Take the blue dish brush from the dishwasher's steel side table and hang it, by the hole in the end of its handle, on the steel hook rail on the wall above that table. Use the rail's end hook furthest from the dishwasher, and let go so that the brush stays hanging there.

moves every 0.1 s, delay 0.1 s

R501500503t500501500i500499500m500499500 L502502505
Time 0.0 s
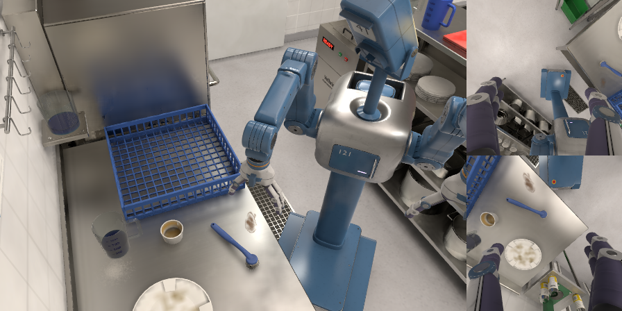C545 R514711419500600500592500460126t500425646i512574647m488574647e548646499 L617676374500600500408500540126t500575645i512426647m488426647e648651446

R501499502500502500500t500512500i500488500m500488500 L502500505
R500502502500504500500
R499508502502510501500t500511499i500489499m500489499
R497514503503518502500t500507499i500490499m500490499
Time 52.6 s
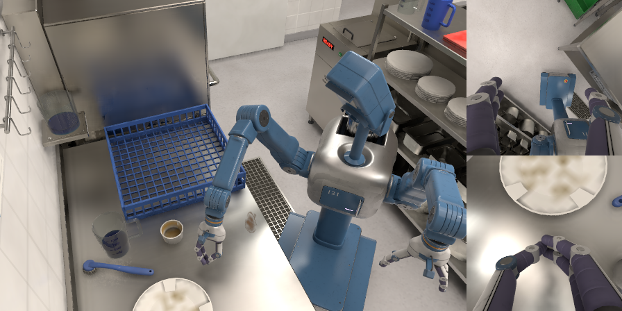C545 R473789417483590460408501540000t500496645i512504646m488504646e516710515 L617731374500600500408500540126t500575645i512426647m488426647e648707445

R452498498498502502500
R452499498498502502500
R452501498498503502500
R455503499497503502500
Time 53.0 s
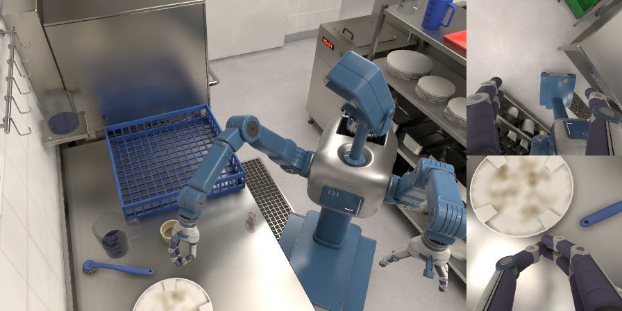C545 R451789415481589458409501542000t500496645i512504646m488504646e508718510 L617731374500600500408500540126t500575645i512426647m488426647e648707445

R458505499497503502500
R466507500497503503500
R473509500497503503500
R483509502496503502500
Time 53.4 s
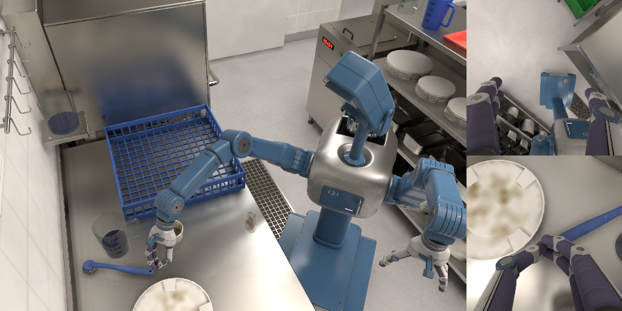C545 R432791413477587455411500546000t500496645i512504646m488504646e502728502 L617731374500600500408500540126t500575645i512426647m488426647e648707445

R491508503497503502500
R496505504498502502500
R500503504
R502501504
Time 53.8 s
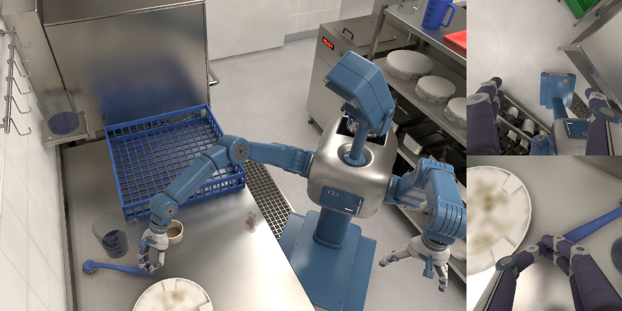C545 R426795412474584452413500548000t500496645i512504646m488504646e499732500 L617731374500600500408500540126t500575645i512426647m488426647e648707445

R503501504500501500500
hold
R502499504
hold
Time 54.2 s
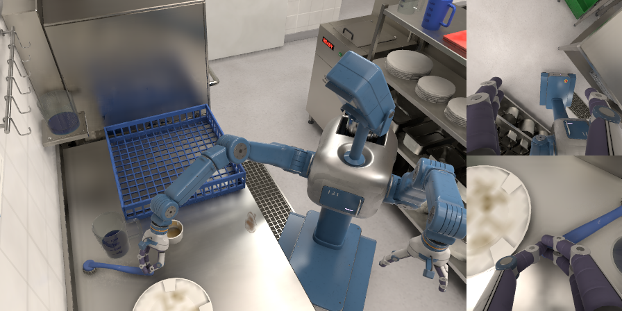C545 R426795412474584452413500549000t500496645i512504646m488504646e499732501 L617731374500600500408500540126t500575645i512426647m488426647e648707445

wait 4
R503499504
hold
R502499504
hold
hold
hold
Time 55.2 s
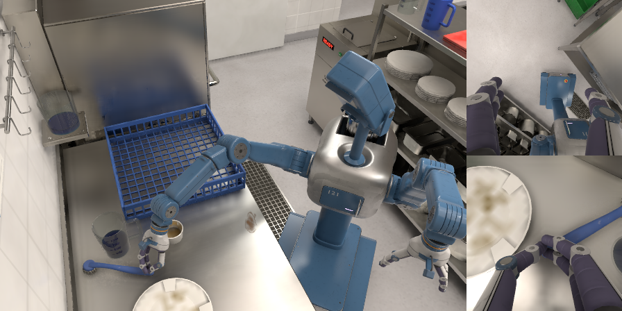C545 R427795411474584452413500549000t500496645i512504646m488504646e500732500 L617731374500600500408500540126t500575645i512426647m488426647e648707445

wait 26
R502500504
R502501504
R502502505
R501503505
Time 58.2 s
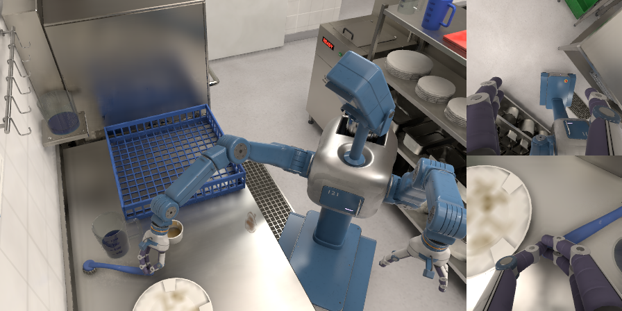C545 R427796411474584452413500549000t500496645i512504646m488504646e499732500 L617731374500600500408500540126t500575645i512426647m488426647e648707445

R501502504
R502502504
R502501504
hold
